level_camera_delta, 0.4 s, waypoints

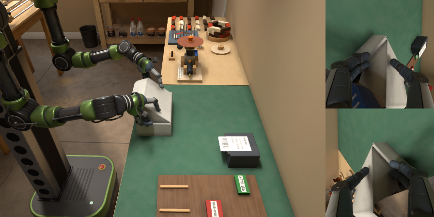R -62 701 806, 52 79 32, -61 61 -51, 46, tips 0 -33 146, 12 30 147, -12 31 146. L -46 702 1018, 47 79 -38, 55 -61 -58, 45, tips 0 32 145, 12 -30 146, -12 -30 147. Base. Camera 813, -2 64 77, 100 3 0

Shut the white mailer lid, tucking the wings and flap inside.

R500502500500500500484t500505499i500500500m500498500 L499500499500500500499t500500500i500500500m500501500 B500500500
